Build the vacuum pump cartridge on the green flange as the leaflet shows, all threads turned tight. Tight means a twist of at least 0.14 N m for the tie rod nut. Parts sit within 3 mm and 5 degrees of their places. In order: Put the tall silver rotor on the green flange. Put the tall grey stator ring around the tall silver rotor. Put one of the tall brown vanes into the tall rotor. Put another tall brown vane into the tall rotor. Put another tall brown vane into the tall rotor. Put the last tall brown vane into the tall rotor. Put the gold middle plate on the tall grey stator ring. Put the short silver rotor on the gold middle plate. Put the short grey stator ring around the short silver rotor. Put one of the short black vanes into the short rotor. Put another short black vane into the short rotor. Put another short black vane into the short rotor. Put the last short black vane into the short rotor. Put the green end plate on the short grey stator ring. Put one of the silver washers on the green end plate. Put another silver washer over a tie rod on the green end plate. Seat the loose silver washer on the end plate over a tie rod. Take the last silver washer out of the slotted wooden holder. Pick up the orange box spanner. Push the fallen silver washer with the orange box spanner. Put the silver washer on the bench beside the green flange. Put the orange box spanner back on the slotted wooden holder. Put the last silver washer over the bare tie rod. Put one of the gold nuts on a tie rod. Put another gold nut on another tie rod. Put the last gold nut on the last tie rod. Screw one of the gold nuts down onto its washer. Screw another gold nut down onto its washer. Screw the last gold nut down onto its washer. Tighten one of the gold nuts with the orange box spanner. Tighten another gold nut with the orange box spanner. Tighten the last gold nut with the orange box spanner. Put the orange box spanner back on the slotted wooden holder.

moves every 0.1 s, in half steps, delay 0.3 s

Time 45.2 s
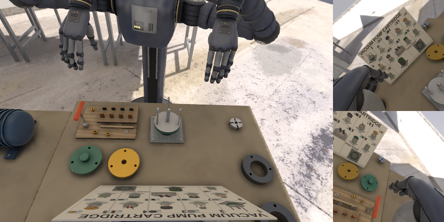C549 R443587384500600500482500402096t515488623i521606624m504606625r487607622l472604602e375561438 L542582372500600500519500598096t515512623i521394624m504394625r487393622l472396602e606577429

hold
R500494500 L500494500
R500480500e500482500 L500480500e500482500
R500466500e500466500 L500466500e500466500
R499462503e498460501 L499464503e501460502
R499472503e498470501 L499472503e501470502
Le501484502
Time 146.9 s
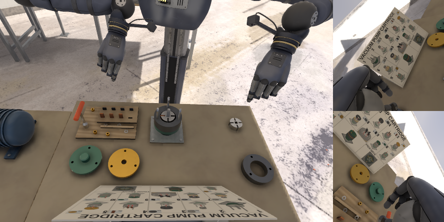C549 R463604378474596493502493400006t515529624i516558624m506543574r490540565l479539559e395553416 L575589348499600498556502583005t515468625i515439626m507456574r490460566l479461559e649543423

R500546500m500500497r500500497l501501498
R500546500m500500497l501501498
R498548501m500500497r500501498l500501498e507520503
R498546501 L500500500
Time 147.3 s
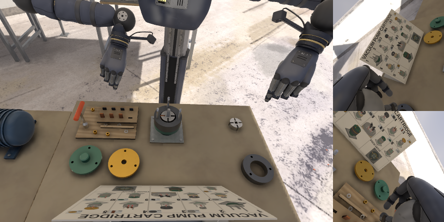C549 R463616378474596493501493400001t515534623i516555623m506544570r490540562l479539556e395559417 L583586346500600499562501578005t515468625i515439626m507456574r490460566l479461559e650544426

R500542500m500500498r500501499
R500540500 L500500500
R500538500
R500538500
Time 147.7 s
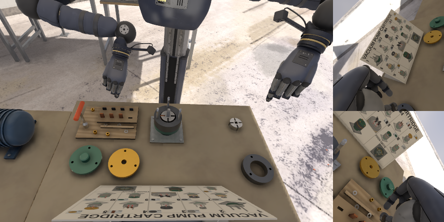C549 R463625378474596493502493400001t515534623i516555623m506544567r490541560l478540554e396563418 L583586346500600499562500578005t515468625i515439626m507456574r490460566l479461559e650544426

R500534500e506514501
R500530500e504510499
R500528500e504510499
R499526503
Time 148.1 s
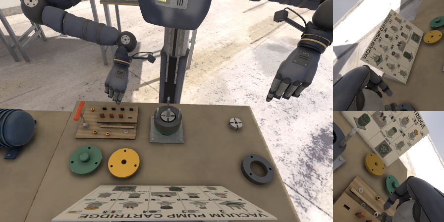C549 R463633378474596493501493400001t515534623i516555623m506544566r490541559l478540554e398568419 L583586346500600499562500578005t515468625i515439626m507456574r490460566l479461559e650544426

R499524503
R500520500
R500516500
R500514500
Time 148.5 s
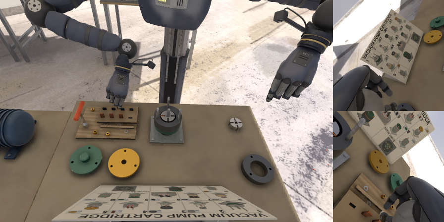C549 R463640378474596493502493400001t515534623i516555623m506544566r490541559l478540554e399570419 L583586346500600499562500578005t515468625i515439626m507456574r490460566l479461559e650544426

R500512500
R500508500
R500504500
hold
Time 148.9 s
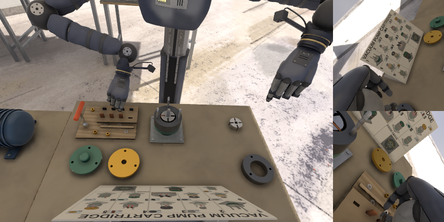C549 R463643378474596493501493400001t515534623i516555623m506544566r490541559l478540554e399572419 L583586346500600499562500578005t515468625i515439626m507456574r490460566l479461559e650544426

hold
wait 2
R501512502
R501524502
R501526502
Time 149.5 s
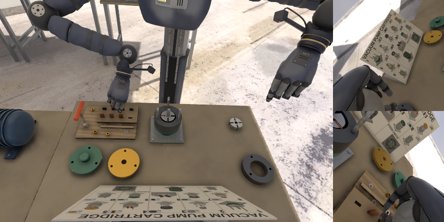C549 R463644378474596493502493400001t515534623i516555623m506544566r490541559l478540554e399572419 L583586346500600499562500578005t515468625i515439626m507456574r490460566l479461559e650544426

R501522502
R500520500e505504497
R500518500
hold
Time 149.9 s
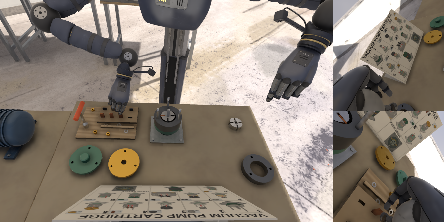C549 R463649378474596493502493400001t515534623i516555623m506544566r490541559l478540554e400575420 L583586346500600499562500578005t515468625i515439626m507456574r490460566l479461559e650544426

hold
hold
hold
hold
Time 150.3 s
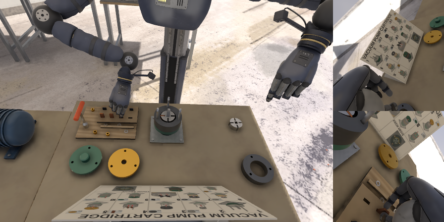C549 R464651378474596493502493400001t515534623i516555623m506544566r490541559l478540554e401575419 L583586346500600499562500578005t515468625i515439626m507456574r490460566l479461559e650544426

R501500502
R501500504
hold
hold
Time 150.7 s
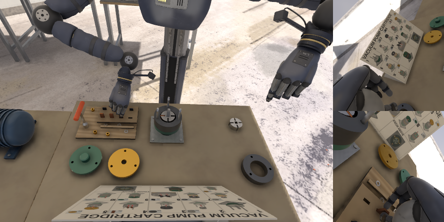C549 R464651378474596493501493400001t515534623i516555623m506544566r490541559l478540554e401575420 L583586346500600499562500578005t515468625i515439626m507456574r490460566l479461559e650544426

hold
Rt500501501i500502502m500500508r500499507l500499506
hold
Rt500502501i500500501m500500506
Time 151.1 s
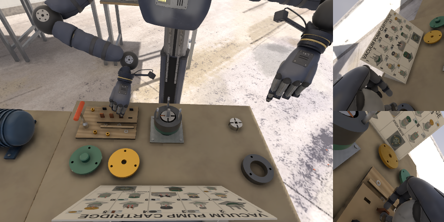C549 R464651379474596493502493400001t515534623i516555623m506544566r490541559l478540554e401576420 L583586346500600499562500578005t515468625i515439626m507456574r490460566l479461559e650544426

Rt500503501i500496501
R500500500t500504500i500496500
Rt500504500i501494499
R500492500t500501500i501496499
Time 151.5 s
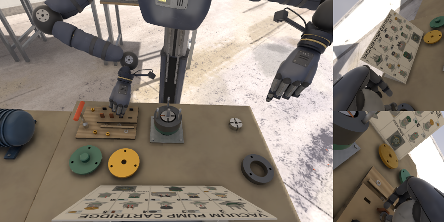C549 R464651378474596493502493400000t515535624i516557625m506544574r490540566l478539560e401576420 L583586346500600499562500578005t515468625i515439626m507456574r490460566l479461559e650544426

R500478500t500505498i501493498m500500499r500500499l501500499
R500464500t500506498i501492498m500500497r500500497l501500497
R500452500t500507498
R504442499500498500500m500500497r500500497l500500497e492472491
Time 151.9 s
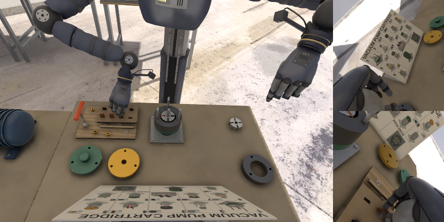C549 R464650378474596493501493400000t515537625i517554626m506544574r490540566l478539560e401575420 L583586346500600499562500578005t515468625i515439626m507456574r490460566l479461559e650544426

R513434498500494500500m500500497r500500497l500500498e494466485
R522438497499484498500t501506498m500500497r500500497l500500498e494466487
R534456496499466496500
R543470495501454494500m500500498r500501498l500501498
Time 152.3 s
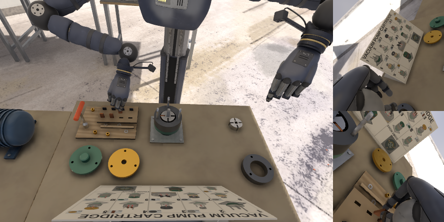C549 R464639378475596493503493400000t515537624i517553626m506544570r490540563l479539556e399569418 L583586346500600499562500578005t515468625i515439626m507456574r490460566l479461559e650544426

R549476493501452494500
R553478493501450494500e498466487
R555478492501450494500e500462483
R553478493503450493500e502462484
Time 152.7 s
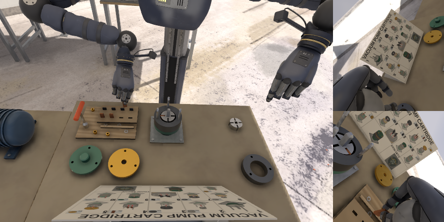C549 R474629377481597486533493406000t515537624i517552626m506544567r490541559l479540554e397562417 L583586346500600499562500578005t515468625i515439626m507456574r490460566l479461559e650544426

R553478493503452493500e505458479
R553478493504452495500e513454472
R552478491504450495500e520452469
R552478491505450494500e527442465
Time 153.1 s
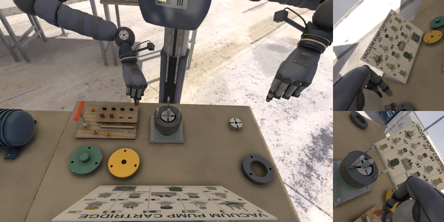C549 R487624375491598482565492425000t515537624i517552626m506544567r490541559l479541554e398554412 L583586346500600499562500578005t515468625i515439626m507456574r490460566l479461559e650544426

R555478492507450496500e537428455
R555478492505452497500e557412449
R555478492505452497500t502507498i501495498r499501499e578392447
R552480491507452496500e612368448
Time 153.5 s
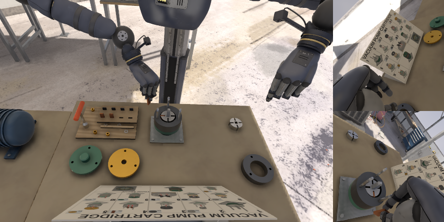C549 R497620374500599484586492450000t515537624i517552626m506544567r490541559l479540554e404541404 L583586346500600499562500578005t515468625i515439626m507456574r490460566l479461559e650545426

R545488491505456497500e652356457
R530504491503470498500e633406472
R518530498503486501500e560494481
R508544502
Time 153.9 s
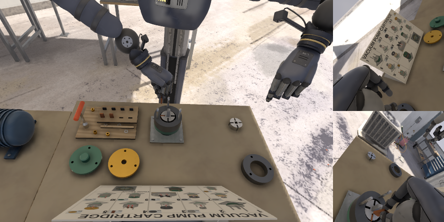C549 R509616372507599489598491484000t516536624i517551625m506544567r490542559l478541553e429513393 L583586346500600499562500578005t515468625i515439626m507456574r490460566l479461559e650544426

R498540501
R496524501
R501510502
hold
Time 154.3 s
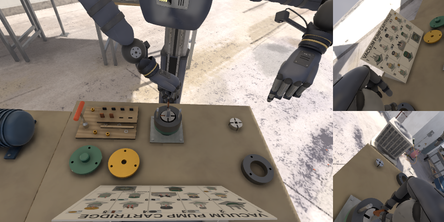C549 R513623371508599491599492494000t516536625i517551625m506544567r490542559l478541553e436517390 L584586346500600499562501578005t515468625i515439626m507456574r490460566l479461559e650544426

hold
hold
hold
hold
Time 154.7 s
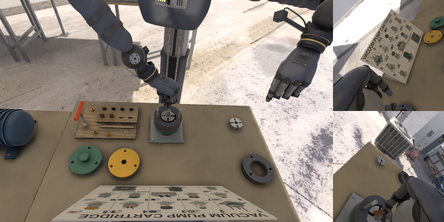C549 R513625371508599491599491494000t516536625i517551625m506544567r490542559l478541553e435519389 L583586346500600499562501578005t515468625i515439626m507456574r490460566l479461559e650544426

hold
R502506503497494499500
R504512507496488501500
R503516505496490501500
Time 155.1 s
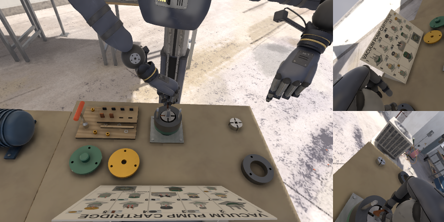C549 R512625371508599491599491494000t516536625i517551625m506544567r490542559l478541553e435519389 L583586346500600499562500578005t515468625i515439626m507456574r490460566l479461559e650544426

R501516502
R500512500
R500510500
R500508500
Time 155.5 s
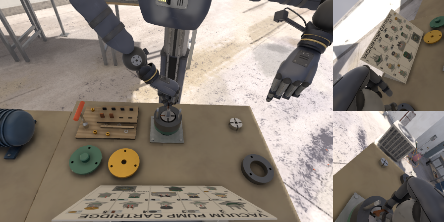C549 R513628372509599489600491501000t516536625i517551625m506544567r490542559l478541553e436521388 L583586346500600499562500578005t515468625i515439626m507456574r490460566l479461559e650544426

R500506500
R499502498
R501502497
R501504502493500500500
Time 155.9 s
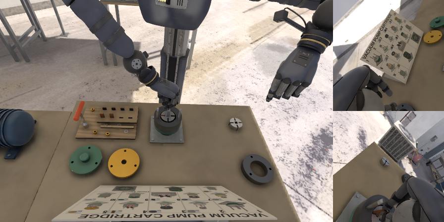C549 R513630372509599489600491501000t516536625i517551625m506544567r490542559l478541553e436524388 L583586346500600499562500578005t515468625i515439626m507456574r490460566l479461559e650544426

R500506507486500500500
hold
hold
hold
